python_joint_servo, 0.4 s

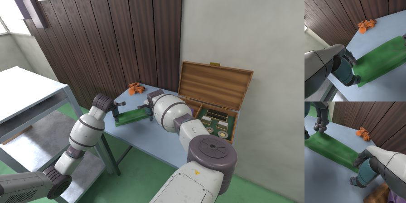R joints 102 16 -94 69 77 -43 10, 864 126 877, -2 1 -100, 68 74 0, 43, tips 21 26 153, 30 89 154, 6 89 154. L joints 46 12 -6 108 -15 -104 45, 736 312 894, 3 -1 -100, -67 -74 -2, 42, tips 21 -27 153, 30 -89 155, 6 -89 155. Torso joints 475. Base. Camera 289 -304 1554, 65 45 -61, 52 -85 -8
right.servo_j([1.782, 0.274, -1.638, 1.200, 1.351, -0.748, 0.167])
right.gripper.move(0.043)
right.move_thumb(0.021, 0.026, 0.153)
right.move_index(0.030, 0.089, 0.154)
right.move_middle(0.006, 0.089, 0.154)
left.servo_j([0.809, 0.209, -0.102, 1.889, -0.262, -1.812, 0.789])
left.gripper.move(0.042)
left.move_thumb(0.021, -0.027, 0.153)
left.move_index(0.030, -0.089, 0.155)
left.move_middle(0.006, -0.089, 0.155)
torso.move(0.475)
base.move(0.000, 0.000, 0.000)

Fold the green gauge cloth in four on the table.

right.servo_j([1.781, 0.277, -1.638, 1.203, 1.352, -0.750, 0.167])
right.move_thumb(0.021, 0.026, 0.154)
right.move_middle(0.006, 0.090, 0.155)
left.servo_j([0.810, 0.210, -0.102, 1.889, -0.263, -1.810, 0.789])
left.gripper.move(0.032)
left.move_thumb(0.021, -0.033, 0.153)
left.move_index(0.030, -0.082, 0.155)
left.move_middle(0.006, -0.082, 0.155)
